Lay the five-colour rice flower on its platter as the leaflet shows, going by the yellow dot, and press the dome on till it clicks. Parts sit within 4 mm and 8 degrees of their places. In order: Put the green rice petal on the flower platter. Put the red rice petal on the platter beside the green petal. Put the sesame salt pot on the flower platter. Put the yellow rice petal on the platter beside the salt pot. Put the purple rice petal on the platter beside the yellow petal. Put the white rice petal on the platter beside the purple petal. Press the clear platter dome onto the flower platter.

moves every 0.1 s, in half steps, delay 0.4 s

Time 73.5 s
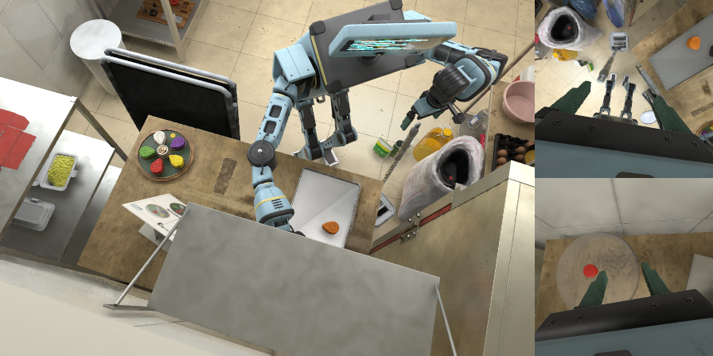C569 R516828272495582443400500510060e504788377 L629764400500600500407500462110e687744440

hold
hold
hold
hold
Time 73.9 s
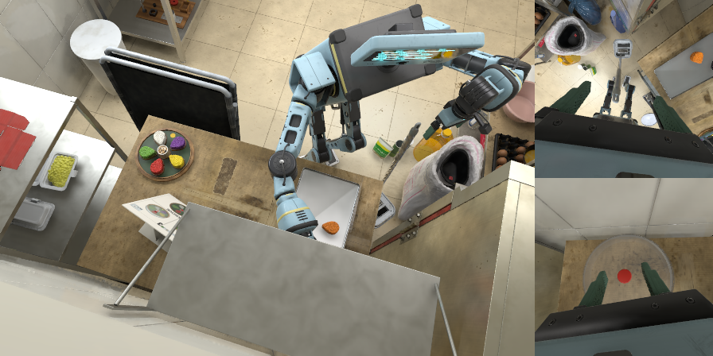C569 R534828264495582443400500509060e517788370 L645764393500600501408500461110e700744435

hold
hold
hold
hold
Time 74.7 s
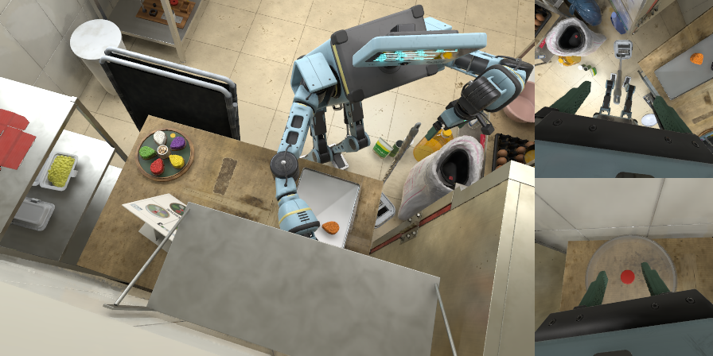C569 R533828264495582443400500509060e517788370 L644764393500600501408500461110e699744435

R500540502
R500542500
R500538500
R500532500
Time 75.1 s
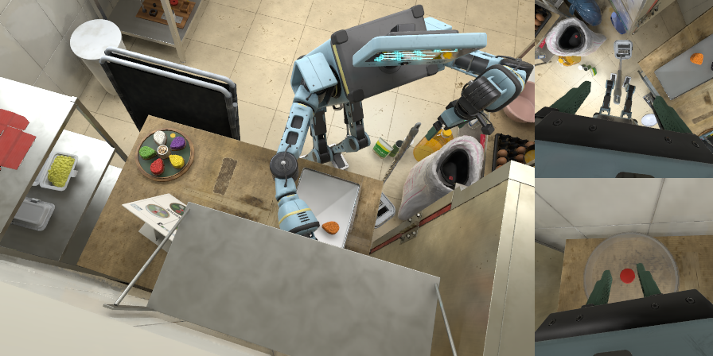C569 R533832264495582443400500509044e516790371 L645764393500600501408500461110e700744435

R500522500
R500512500
hold
hold
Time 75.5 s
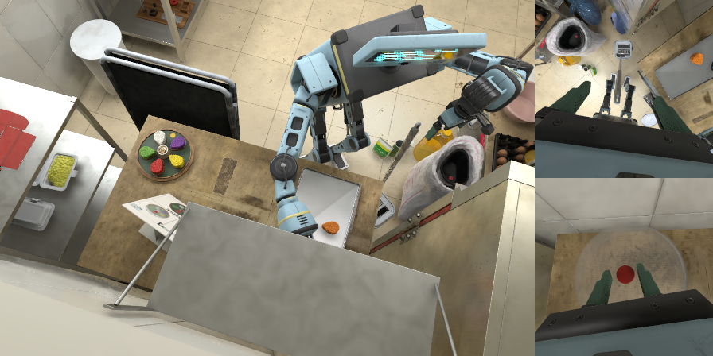C569 R533841264495582443400500509044e516794371 L645764393500600501408500461110e700744435

hold
hold
hold
R502498500
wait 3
R500500500500500500460
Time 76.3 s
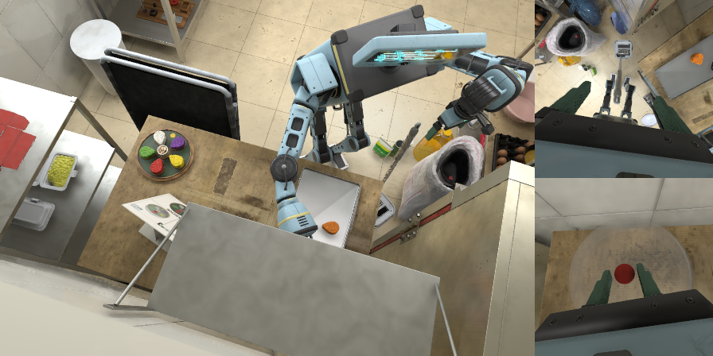C569 R533843264495582443400500509044e517795371 L645764393500600501408500461110e700744435

R500500500500500500460
R500500500500500500461
hold
R500492500
R500474500
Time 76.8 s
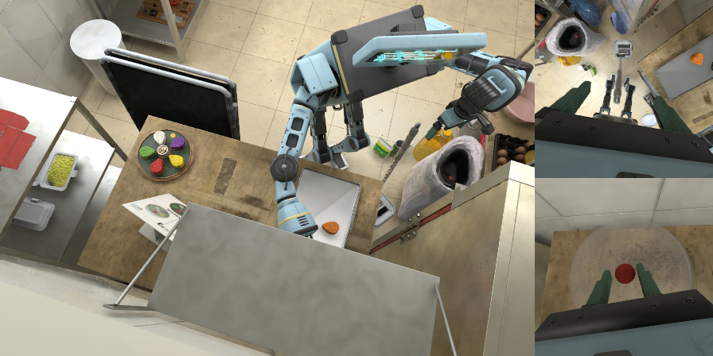C569 R533843264495582443400500509032e517794371 L645764393500600501408500461110e700744435

R502444508500504500500
R507412524500512500500
R513408547500516500500
R518430571500518500500
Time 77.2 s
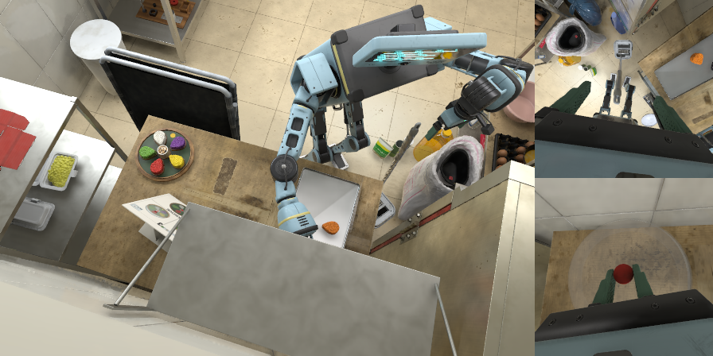C569 R533842264495582443400500509031e516794371 L645764393500600501408500461110e700744435

R523454589500520500500
R528474604500522500500
R529488616500524498500
R511498627502528498500
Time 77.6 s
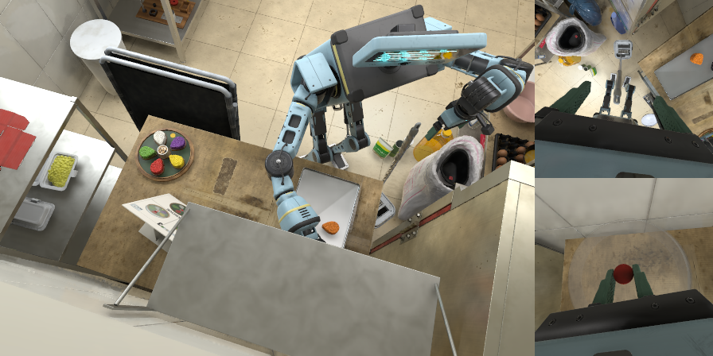C569 R535825272490582443402500517031e507787374 L645764393500600501408500461110e700744435

R486500631502532500500
R459500628502534500500
R435500620502536500500
R417500611502538500500
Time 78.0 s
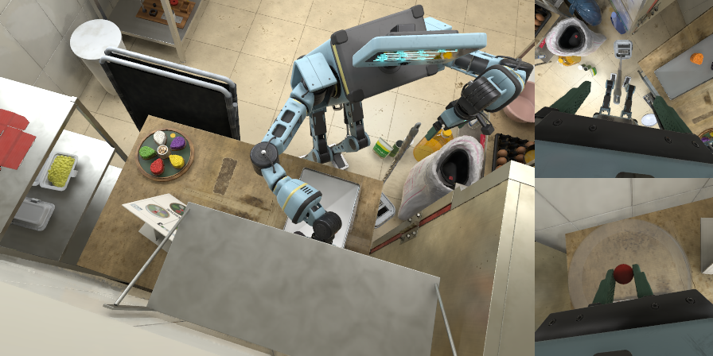C569 R540820295481581445406500534031e496786381 L645764393500600501408500461110e700744435

R408500603500540500500
R404500595500540500500
R401500590502538500500
R399500586502538500500
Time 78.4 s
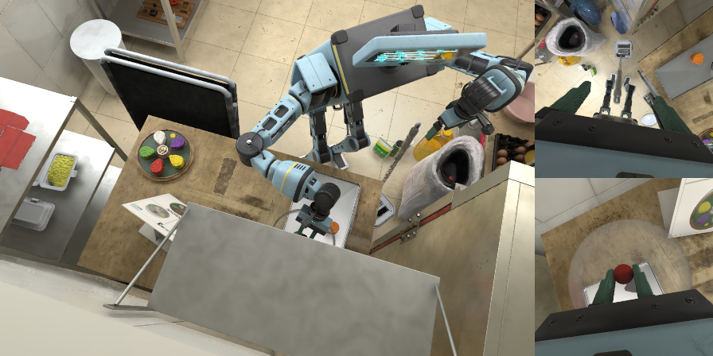C569 R529820321468582452417500556031e482786393 L645764393500600501408500461110e700744435

R397500582500540500500
R397498578500540500500
R397498576502538500500e469490586
R396498574502538500500e475490589
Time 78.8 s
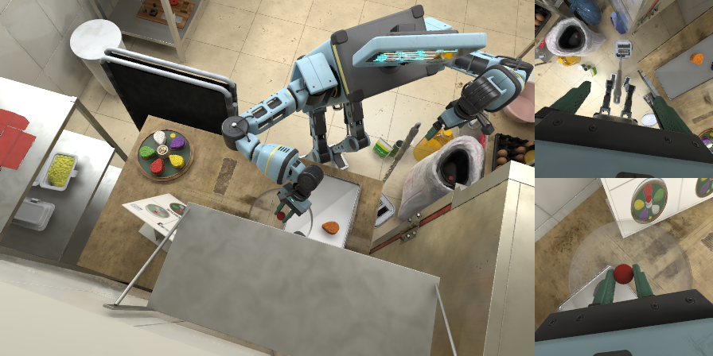C569 R508820340456582463436500577031e470784409 L645764393500600501408500461110e700744435

R396500572500538500500e481492587
R394500572500538502500e487482585
R392498572500538502500e493458588
R390496572500538502500e499454582
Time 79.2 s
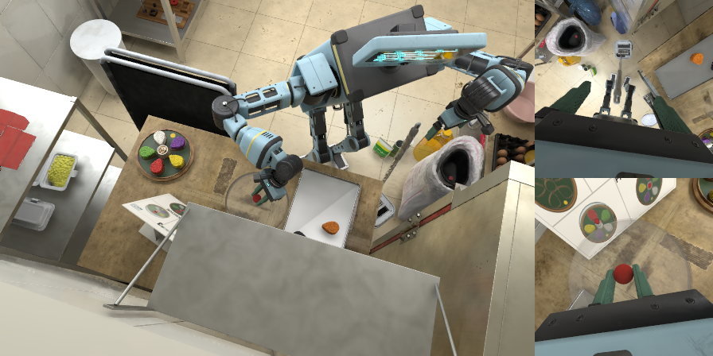C569 R486820356447582477461500592031e463782429 L645764393500600501408500461110e700745435

R390496572500538500500e504468570
R388498574500536500500e506482566
R386498574500534502500e507490558
R386496574500534502500e507492550
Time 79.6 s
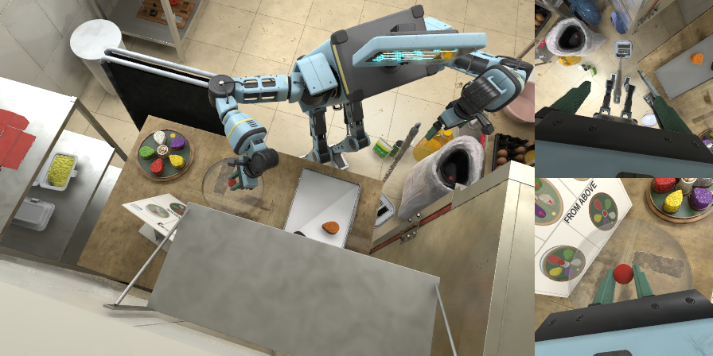C569 R463821371443582493488500599031e461775447 L645764393500600501408500461110e700744435

R388496574500534500500e506496540
R388498574502530500500e506496532
R388498574502528502500e505500522
R388502572500526502500e503502514
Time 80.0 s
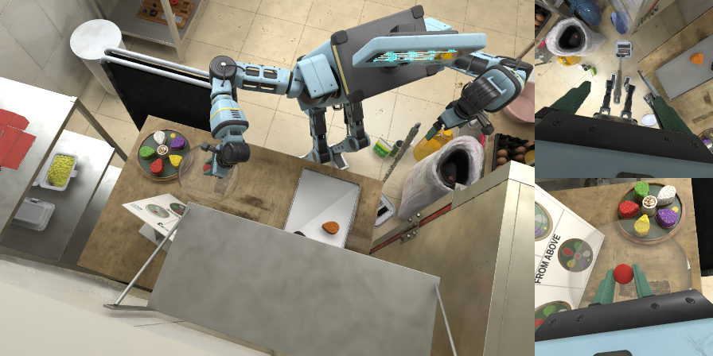C569 R438820387443582508515500599031e462772460 L645764393500600501408500461110e699744435

R390504570500524502500e500504504
R404512561500518502500e498508498
R423522548500512502500e495512490
R450528529502508502500
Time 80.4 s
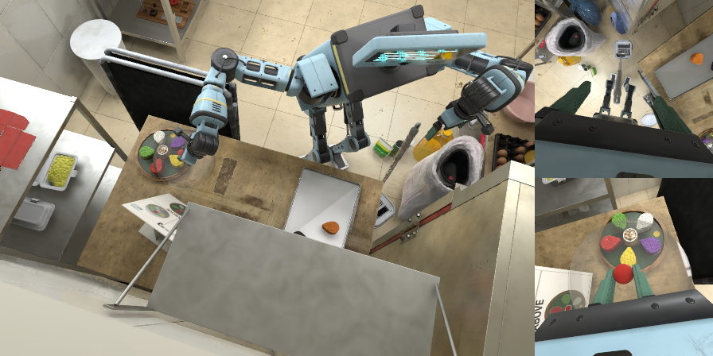C569 R414820402447582521537500593031e463772465 L645764393500600501408500461110e699745435

R477526513
R494516502500500500500
hold
hold
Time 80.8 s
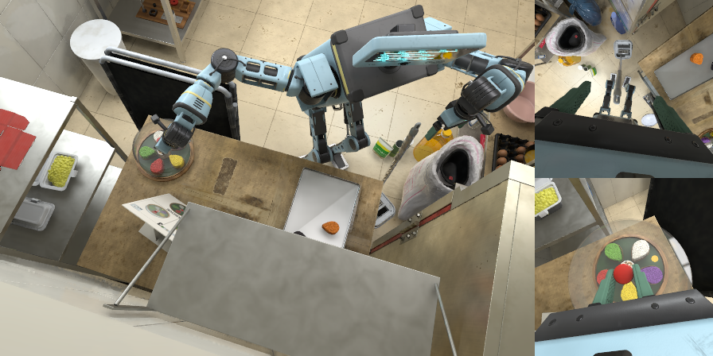C569 R394824414450582528549500587031e462774464 L645764393500600501408500461110e700744435

R500500498
hold
R500510498
R498528498
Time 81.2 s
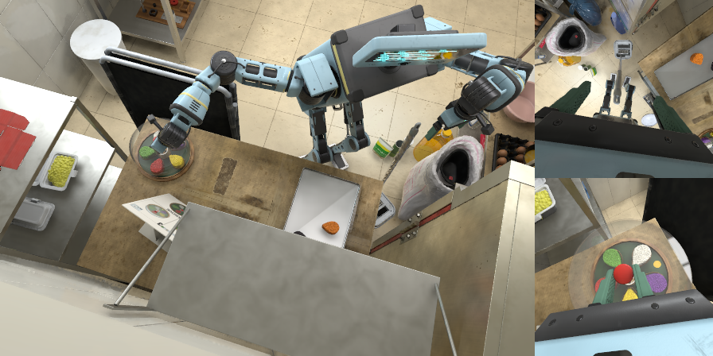C569 R393827415450582528549500587031e462775464 L645764393500600501408500461110e700745435

R498542496
R498542498
R500536498
R502530500e498516498
R502524500
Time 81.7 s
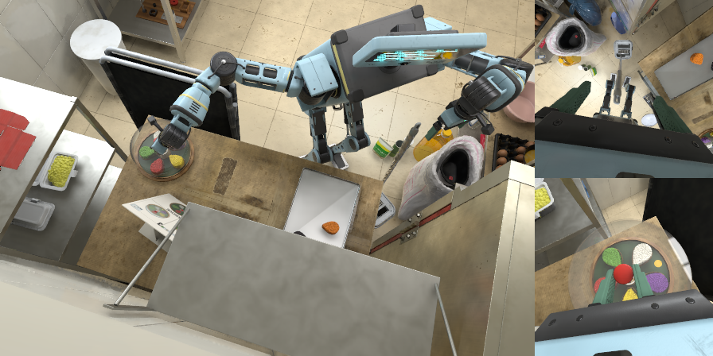C569 R392831414450582529549500587031e462776462 L645764393500600501408500461110e700745435

R500518500
R500518500
R498522502
R496524506
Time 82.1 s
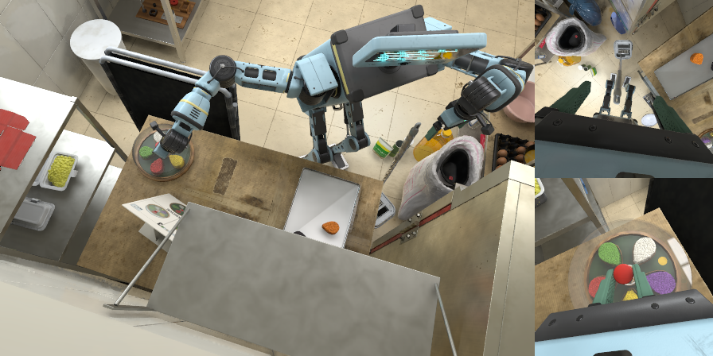C569 R392839414450582529549500587031e461779461 L645764393500600501408500461110e699745435

R496530506
R494534508
R494538508
R492540508
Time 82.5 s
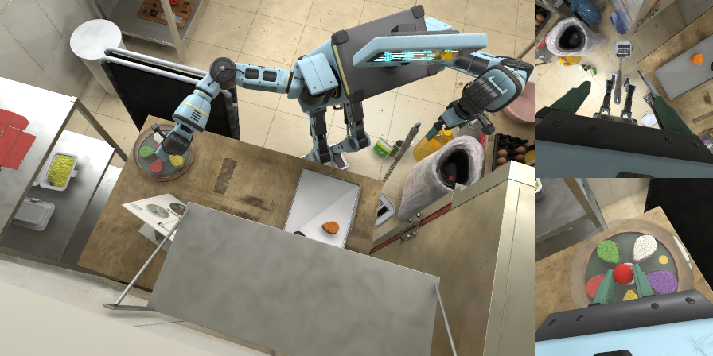C569 R392840414449581529549500587031e461779460 L645764393500600501408500461110e699745435

hold
R494506500500500498500
hold
hold
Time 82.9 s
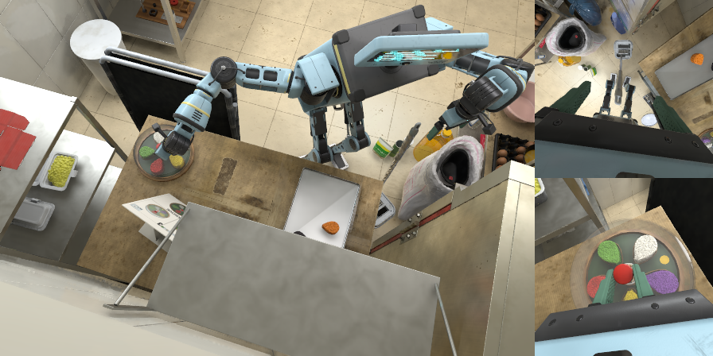C569 R392840414448580528549501587031e461779461 L646764393499600501408500461110e700745435

hold
hold
R496504500
hold
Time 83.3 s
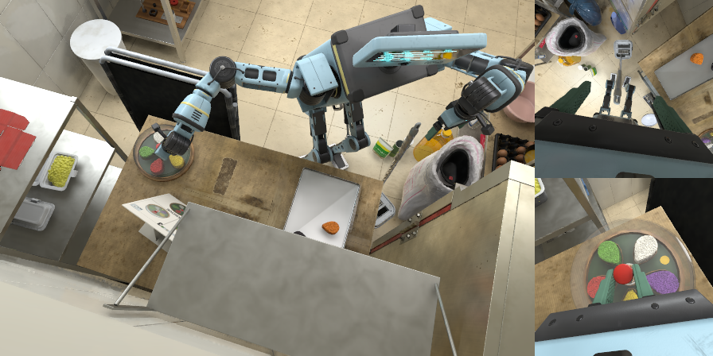C569 R392840414448581529549501587031e461778461 L644764393500600501408500462110e699745435

R498502500
R500500500
hold
R502496502498500500500
R502492504496500502500
R502492506
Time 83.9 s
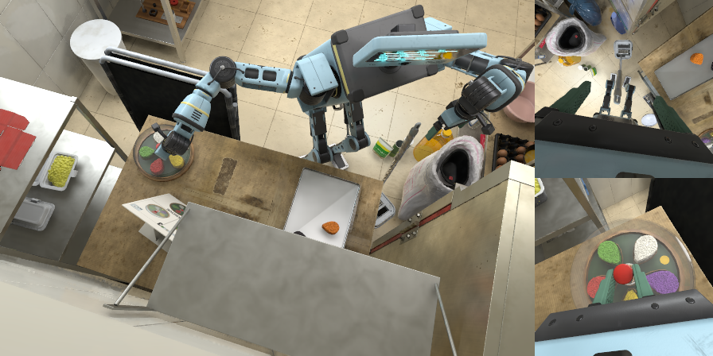C569 R392840414448581529549501587031e462778461 L645764393500600501408500461110e699745435

R502496508498500502500
R502504504
R502508502
R502512500
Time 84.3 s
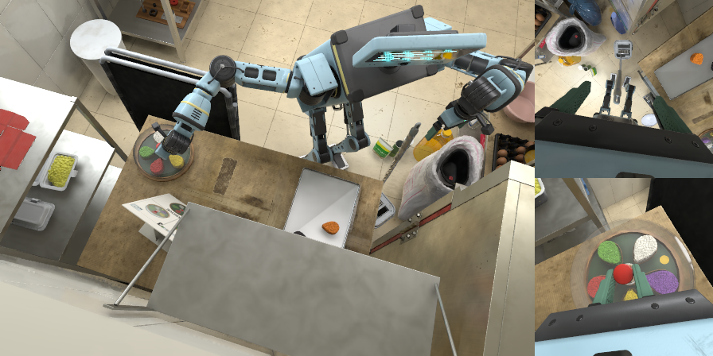C569 R392839414448581527549503587031e462778463 L645764393500600501408500461110e699745435

R500512500
hold
R504506498500500498500
hold
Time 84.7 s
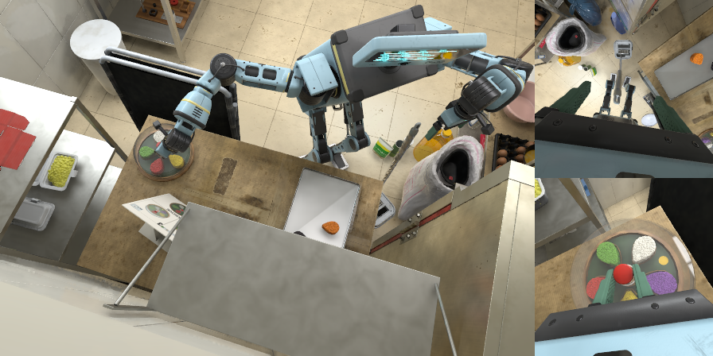C569 R393840415447581527549504587031e462778464 L645764393500600501408500461110e699745435

hold
R504510496
R506514496
R506518496e500512502
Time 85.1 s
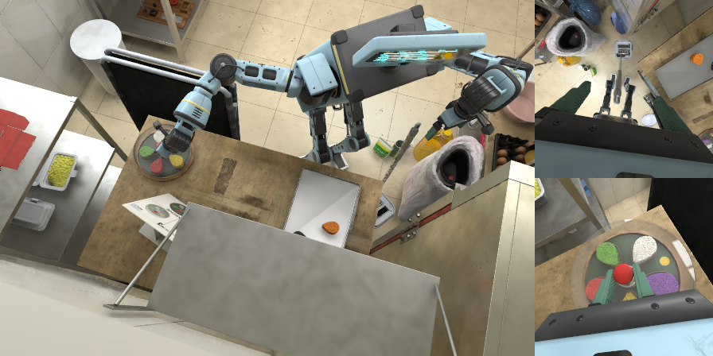C569 R392841415447580526549504587031e462778464 L645764393500600501408500462110e699745435

R506524496
R506528498
R506532498
hold
hold
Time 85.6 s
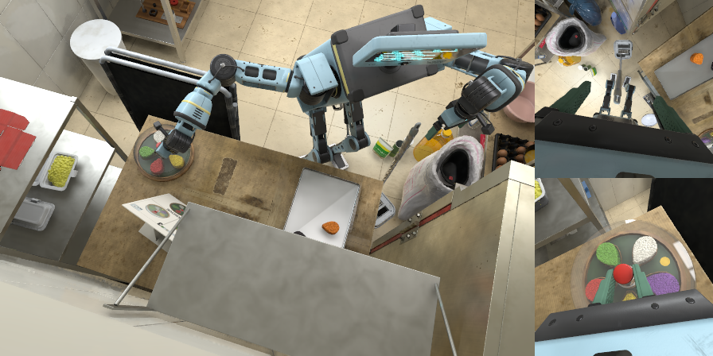C569 R392841415445579527549505587031e462779464 L645764393500600501408500462110e699744435

L494500498
hold
hold
R504520498
R504510498
